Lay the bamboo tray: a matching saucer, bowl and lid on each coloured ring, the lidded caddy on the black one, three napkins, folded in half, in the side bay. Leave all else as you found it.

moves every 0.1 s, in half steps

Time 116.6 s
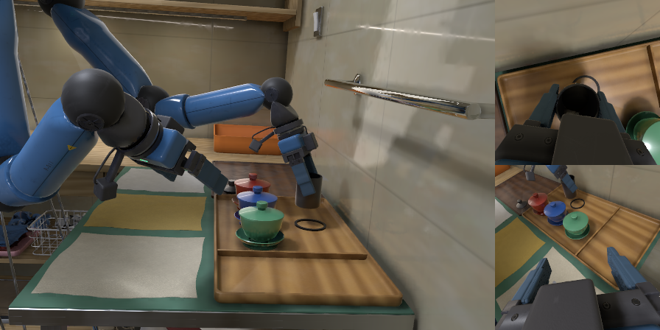C512 R485543435550557565579500439094e404550442 L543565507542590486467500405060e444524542

L503514477500502500500
L500518484
L499518487
L499518491
L500514493
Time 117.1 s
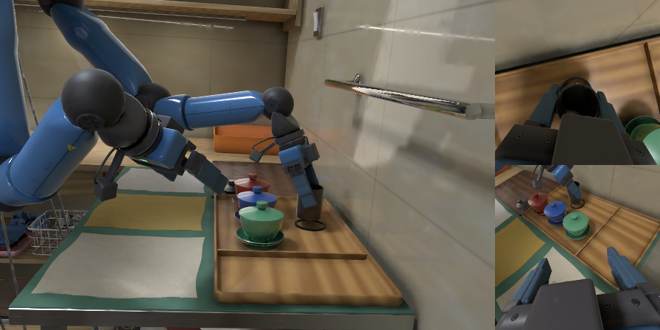C512 R485543435550557565579500439094e404550442 L543570503541590485467500406060e444523539

L500508496
hold
hold
hold
L500502500
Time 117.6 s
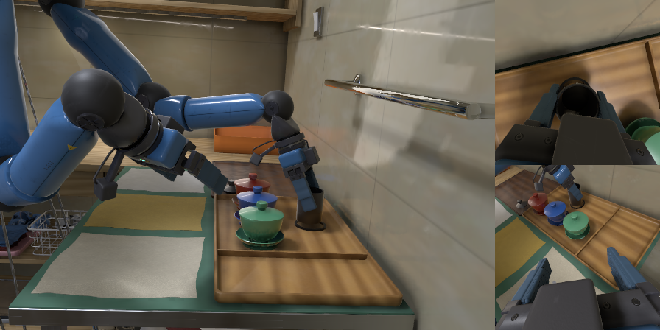C512 R485543435550557565579500439094e404550442 L543571502541590485467500406060e445522539

L503506501
L504506500
L504504500
L502504499
hold
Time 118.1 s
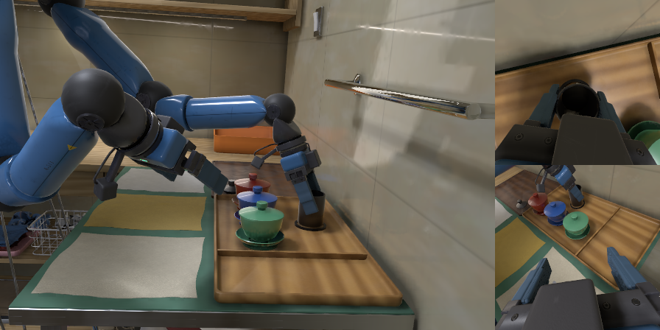C512 R485543435550557565579500439094e404550442 L544573502541590485467500406060e445521539

hold
L498498501
hold
L498500501
L498504501
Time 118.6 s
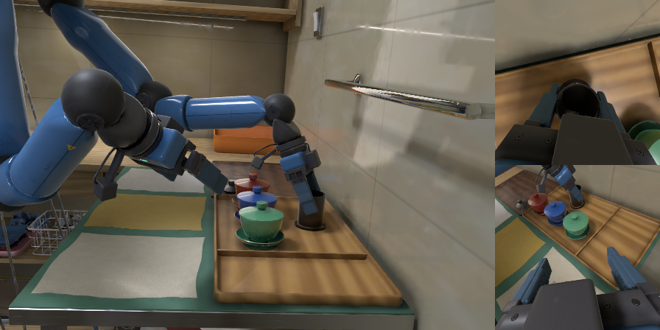C512 R485543435550557565579500439094e404550442 L544573502541590485467500406060e445522539

L500506500
L500504500
hold
L498500501
hold
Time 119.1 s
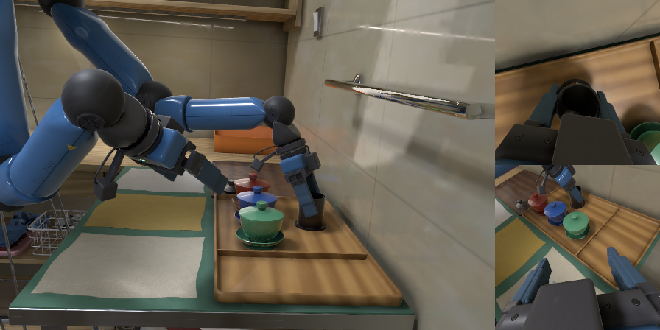C512 R485543435550557565579500439094e404550442 L544574502541590485467500406060e445522539

hold
hold
L500500500500500500519
hold
hold
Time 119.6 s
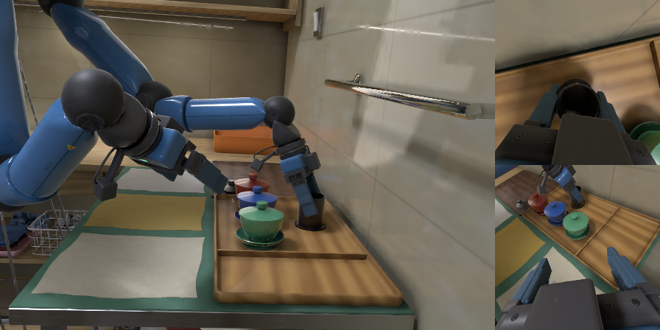C512 R485543435550557565579500439094e404550442 L544574502541590485467500406060e445522539

hold
hold
hold
hold
hold
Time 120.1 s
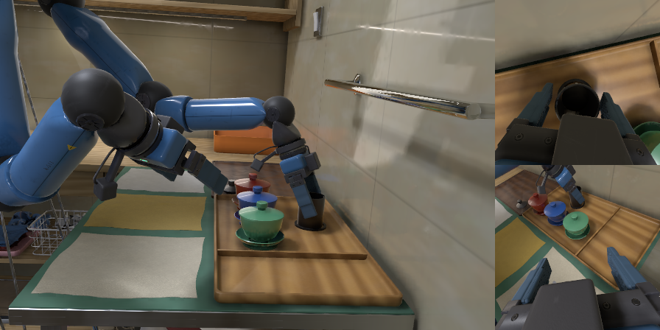C512 R485543435550557565579500439094e404550442 L544574502541590485467500406079e445522539

L497488499
L496474500
L494462501
L493454504
L492452507
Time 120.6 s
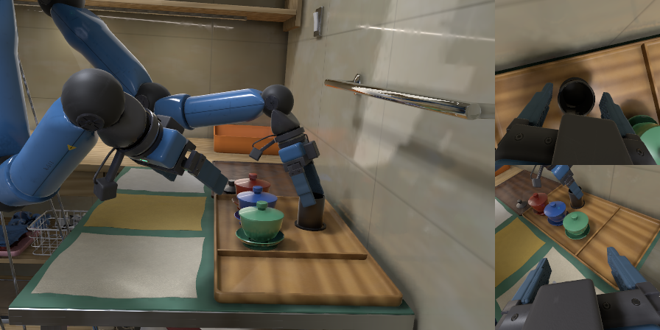C512 R485543435550557565579500439094e404550442 L543567502542590485467500406079e444523539

L489456513500500500496
L484464528501496502500
L478474546501494502500
L472484566500492500496
L467492578500490500500
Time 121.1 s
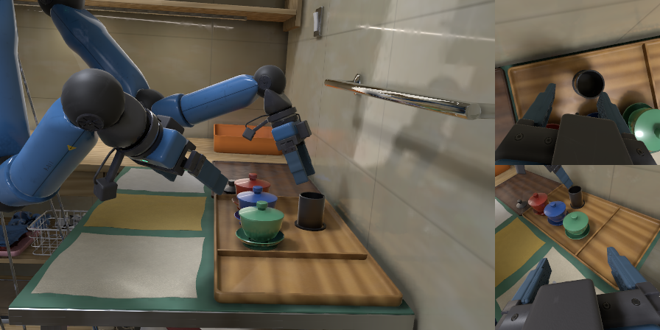C512 R485543435550557565579500439094e404550442 L538558513542590487471500404070e441528544

L465494582501490502496
L465494582501490502500
L465494582501488502496
L463494583501488502500
L459496580501488502496
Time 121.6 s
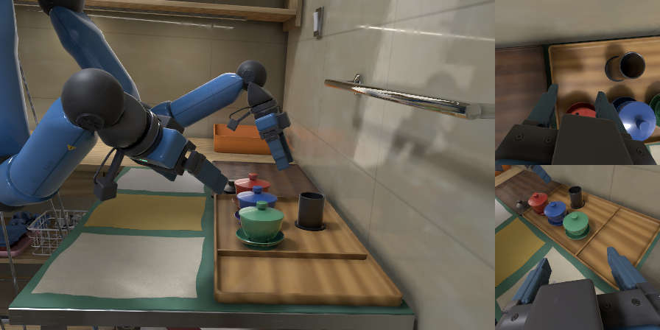C512 R485543435550557565579500439094e404550442 L528556535542590492481500402062e432537554

L454500576499488503500
L450504569499488503496
L447508560501488502500
L442512551501488502496
L438514544501488502500
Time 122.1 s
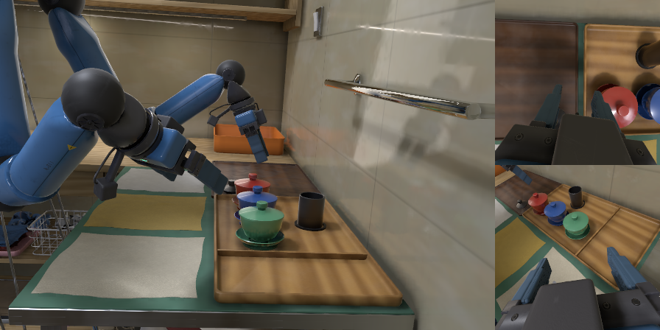C512 R485543435550557565579500439094e404550442 L514557554542591497492500400050e420544561

L435516539501488502496
L438518537501488502500
L447520529501490502496
L458524523500492500500
L473530516
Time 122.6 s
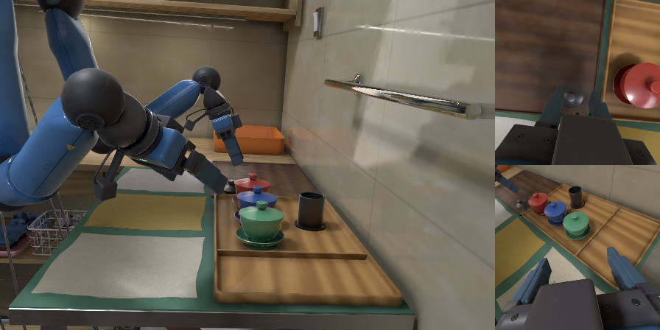C512 R485542435550557565579500439094e404550442 L498563563541591501502500400042e405550563

L485534509
L490530503
L494522501
L498512501501500502497
hold
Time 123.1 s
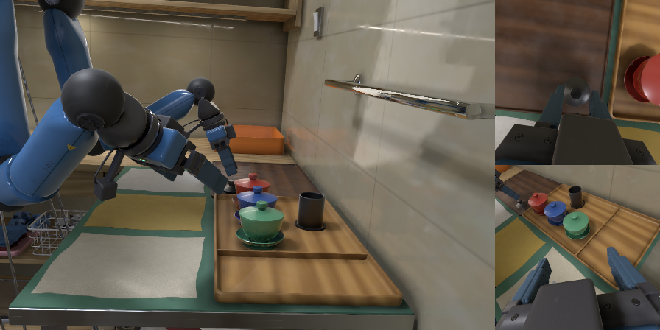C512 R485542435550557565579500439094e404550442 L496570564541591501502500400042e400551563

L500500500
hold
hold
hold
hold
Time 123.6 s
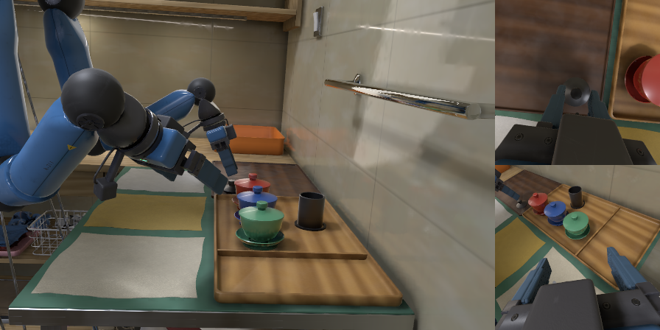C512 R485542435550557565579500439094e404550442 L496570564541591501502501400039e400551563

L500508500
L502518499
L502522499500500500497
L501522502
L501522502
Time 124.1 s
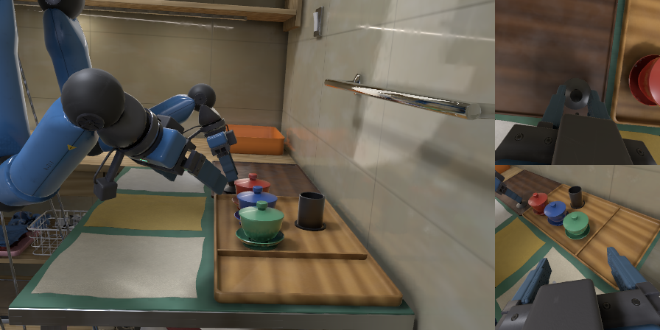C512 R485543435550557565579500439094e404550442 L496574564540591501502501400036e399551563

L500516500
L500508500
L500502500
hold
L500498500499500498496
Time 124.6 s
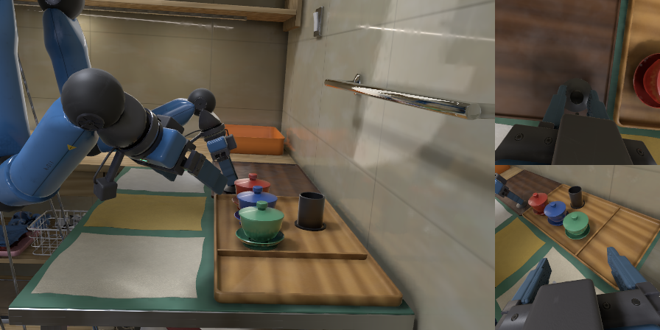C512 R485542435550557565579500439094e404550442 L496577564540591501502501400036e398551563

hold
hold
hold
hold
L500500500501500502496
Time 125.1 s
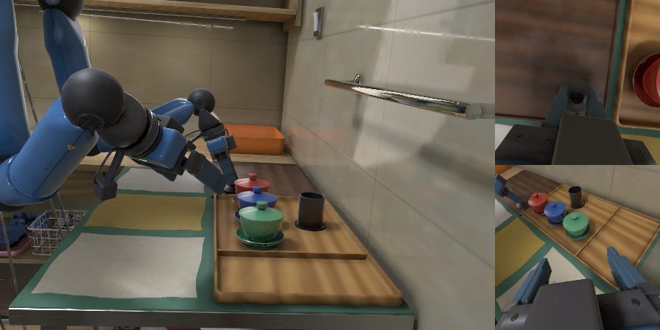C512 R485542435550557565579500439094e404550442 L496576564541591501502500400032e397551563

hold
L500500500500500500496
hold
L500500500500500500496
hold
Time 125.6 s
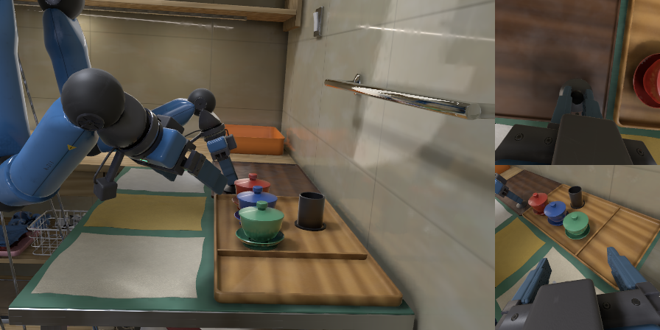C512 R485542435550557565579500439094e404550442 L496577564541591501502500400022e398551563

L500498500500500500496
hold
L500500500500500500496
hold
hold
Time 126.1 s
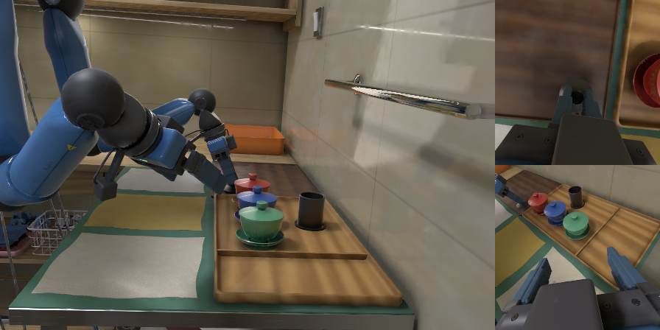C512 R485542435550557565579500439094e404550442 L496577564540591501502500400021e398551563

L500488500
L503474501
L507462500
L509454499
L511450498
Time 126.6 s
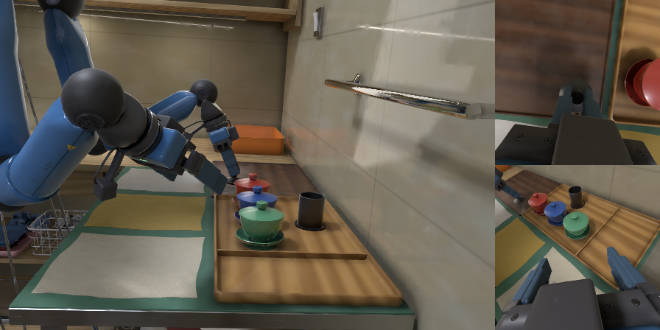C512 R485542435550557565579500439094e404550442 L498569564541591501502500400021e402550563

L516450495
L525454487500502500500
L535462477500506500500
L548472464500508500500
L558480454500510500500
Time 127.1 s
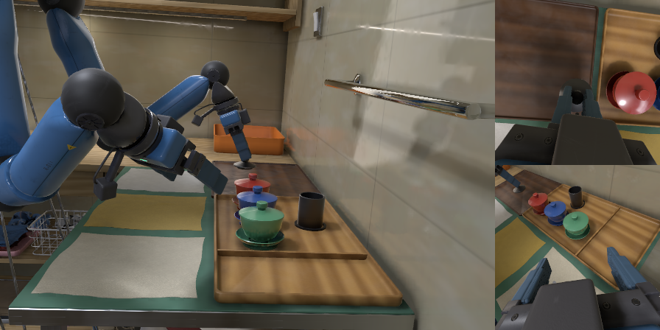C512 R485542435550557565579500439094e404550442 L506558559540591500499501400021e415546562

L564484450499512498500
L564484448499512498500
L563486446500512500500
L562486444500512500500
L556488438499512498500
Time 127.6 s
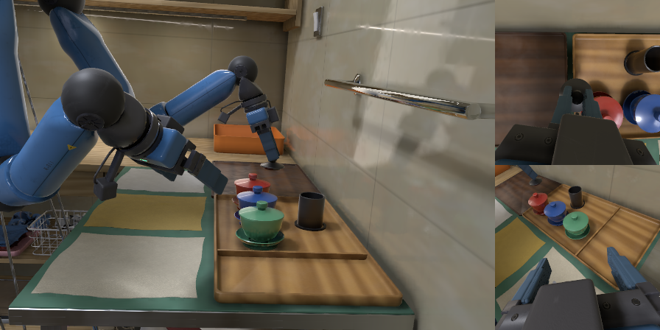C512 R485542435550557565579500439094e404550442 L524554544540592495487501401021e431538556

L552490434499512498500
L546494428499512498500
L538496424499512498500
L533496422500512500500
L530498422500512500500
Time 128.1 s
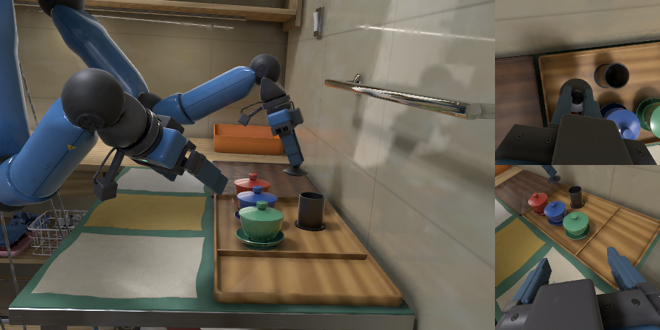C512 R485543435550557565579500439094e404550442 L536553524539592491476500403021e441528548

L527500424499512498500
L524500430499510498500
L519500442500508500500
L515504454500508500500
L508510467
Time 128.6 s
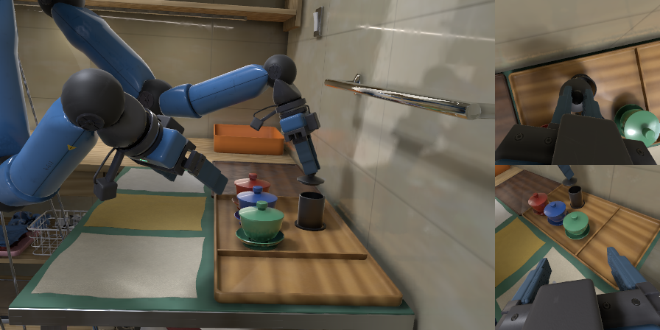C512 R485543435550557565579500439094e404550442 L542553506538592487467501405021e447520540

L506514478
L503516489
L500516493
hold
L499502498
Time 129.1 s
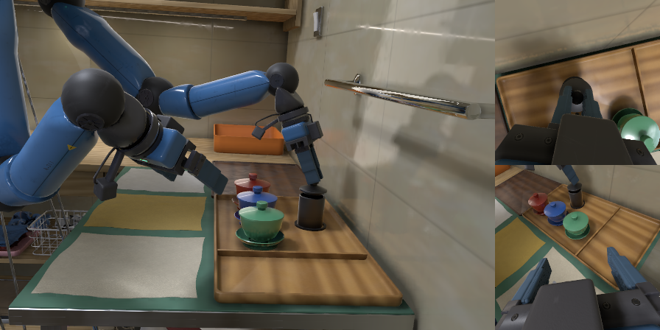C512 R485543435550557565579500439094e404550442 L543557502538591487467500406021e447519538

hold
hold
L500502500
L500506500
L500508500
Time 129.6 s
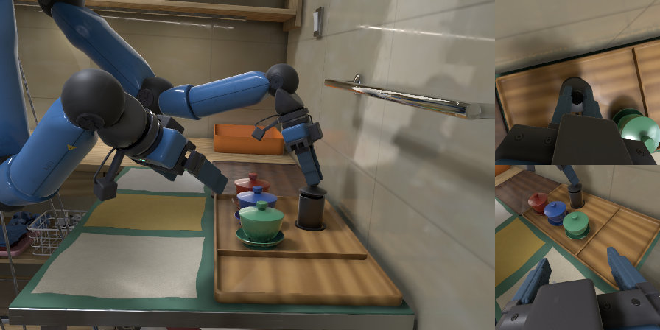C512 R485543435550557565579500439094e404550442 L543558502538591487467500406021e447519538

L500508500
L500508500
L498508501
L498508501
L500506500
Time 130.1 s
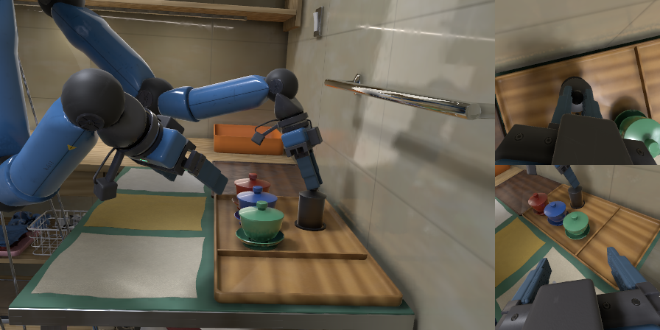C512 R485543435550557565579500439094e404550442 L543560502538591487467500406021e447519538

hold
hold
hold
L500504500500500500519
hold
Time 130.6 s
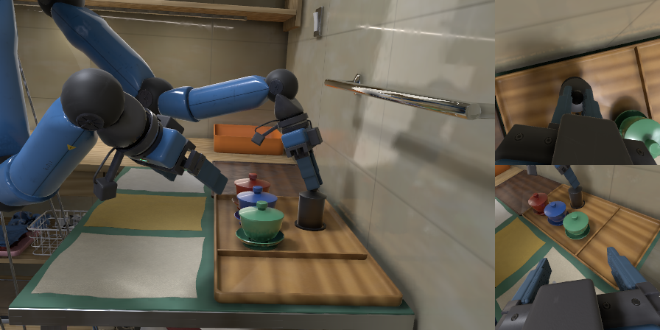C512 R485542435550557565579500439094e404550442 L543560502539591487467500406021e447519538

hold
hold
hold
hold
hold
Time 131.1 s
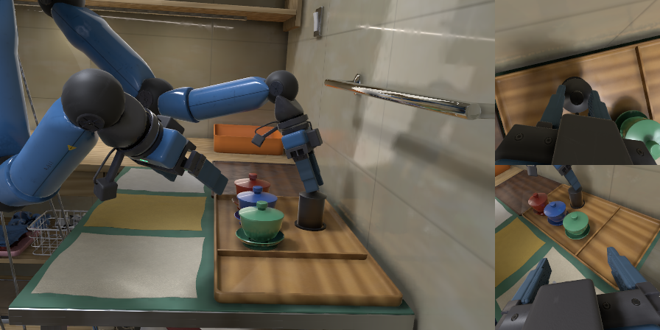C512 R485543435550557565579500439094e404550442 L543561502538591487467500406040e447519538

hold
L498498501
hold
hold
hold
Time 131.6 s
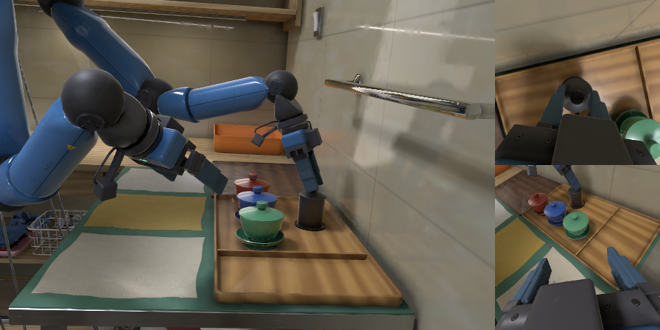C512 R485542435550557565579500439094e404550442 L543561502539591487467500406040e447520538

L497488502
L490474503
L486466508
L483466515
L478472529498490501500
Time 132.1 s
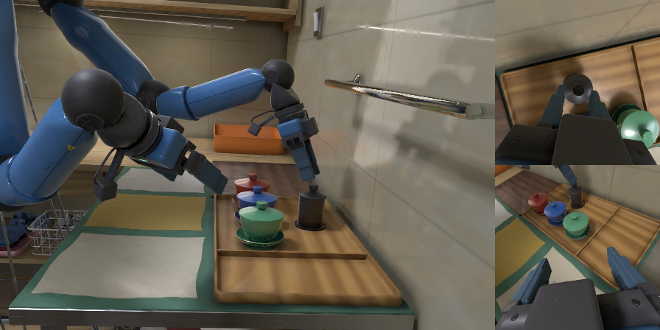C512 R485543435550557565579500439094e404550442 L540554504539591487467500406040e445521539

L473482541499478503503
L471490552501472502500
L470494560501470502500
L471496561499468503500
L470496560499468503500
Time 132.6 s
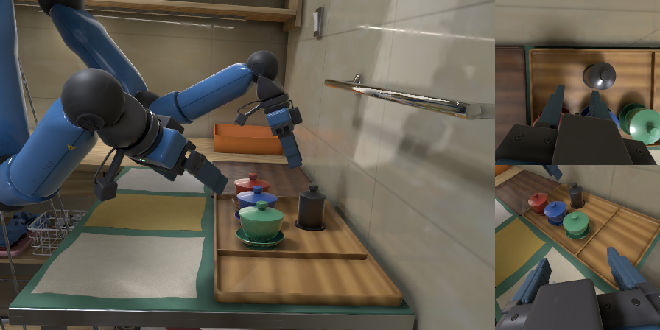C512 R485542435550557565579500439094e404550442 L533551519540592496492499400043e440529544

L469496561502470503500
L469496561502470503503
L470496555501472502500
L474498550501476502500
L482498536501482502500
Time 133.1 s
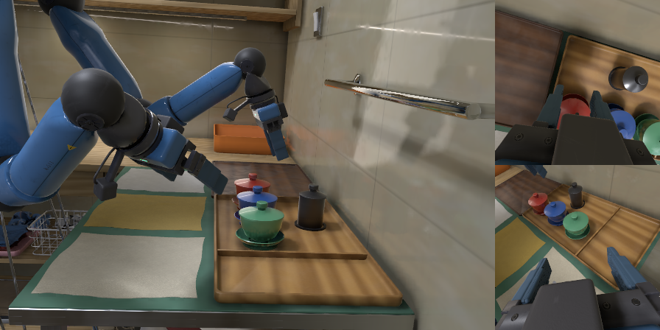C512 R485542435550557565579500439094e404550442 L524550535537593507519500402046e435534549

L488498523501488502500
L493498511500494500500
L498498504500498500500
L500500500
hold
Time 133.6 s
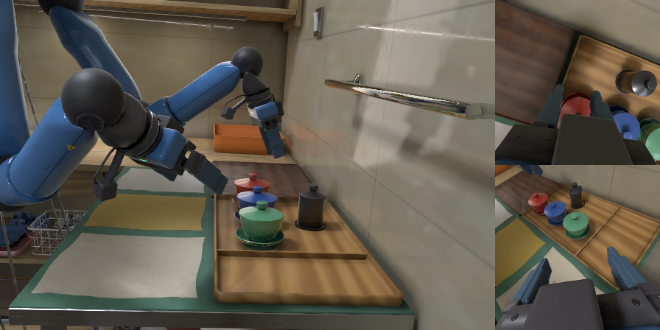C512 R485542435550557565579500439094e404550442 L523550538536593510525500403046e434535550

hold
hold
R500496500 L500494500
R500484500e500484500 L500482500e500484500
R500466500e498466501 L500468500e500466500
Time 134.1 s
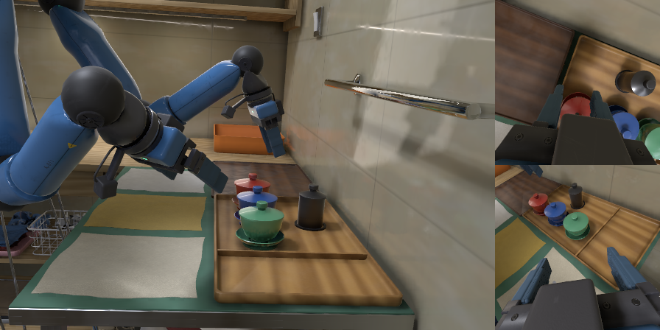C512 R485541435550557565579500439094e404549441 L523548538536593510525500403046e434533550

R498454501e500456500 L500454500e500456500
R498448501e503456498 L498448501e504456500
R500452500e503458498 L498452501e503458501
R500458500e502460499 L500458500e500460500
R500462500e498460501 L500462500e500460500
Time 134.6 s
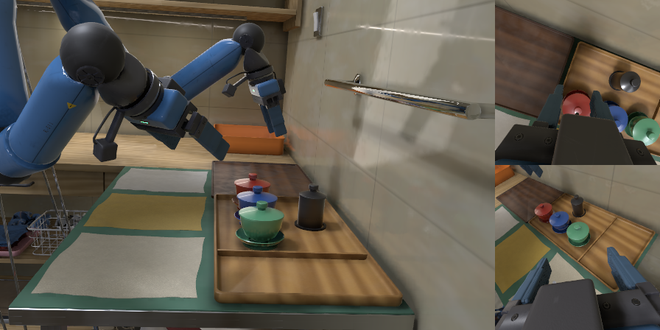C512 R485528435550557565579500439094e405537441 L523536538536593510525500403046e435521549

R500464500e497460502 L500464500e498460501
R498474501e494464506 L500474500e496466500
R498488501
hold
hold
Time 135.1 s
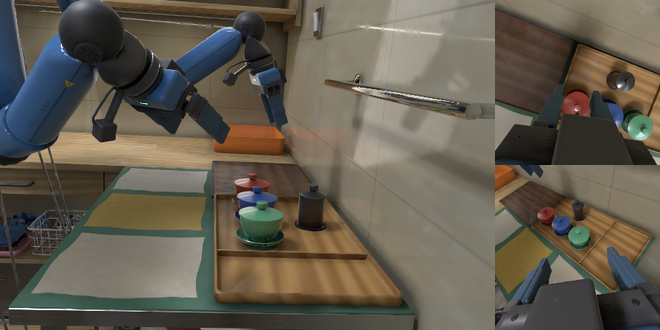C512 R485523435550557565579500439094e404531442 L523530538536593510525500403046e434515550

hold
hold
B499500501
B491500504
B478501510
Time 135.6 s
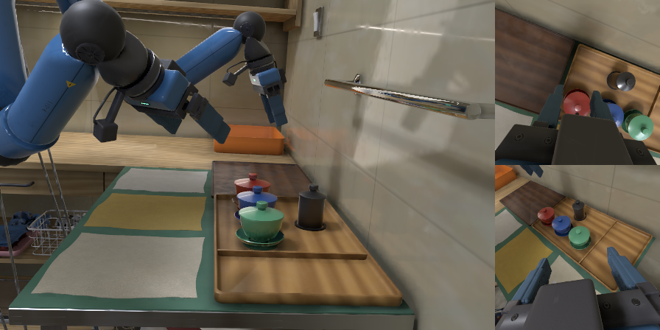C512 R485523435549557565580500439094e403531442 L522531538536593510526500403046e432515550

B463501516
L487490501 B452501521
B445501525
B442502526
B444501525
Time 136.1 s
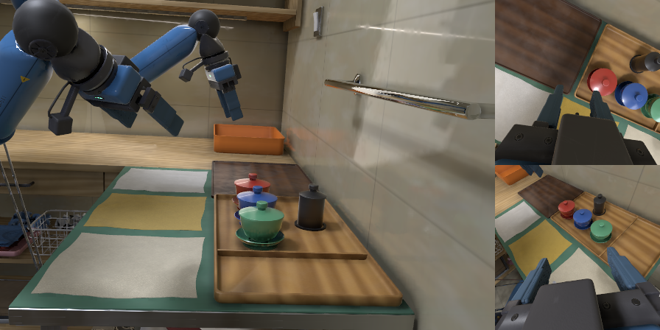C512 R462522444544557569584500446094e382531444 L491530550535593513533500406046e402515554

B450501523
B459501520
B471501514
B485500507
hold
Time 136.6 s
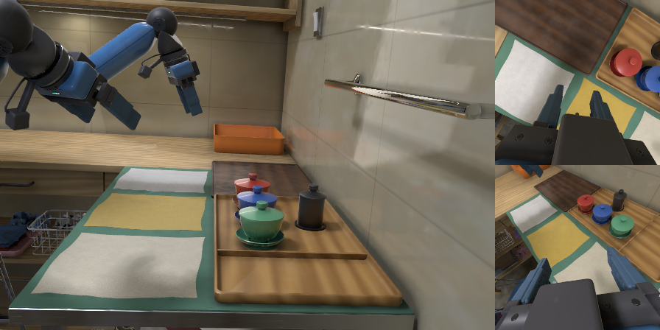C512 R446522449540557572588499452094e366531444 L468529556535592515539500408046e380515555

hold
hold
R500500500
hold
hold
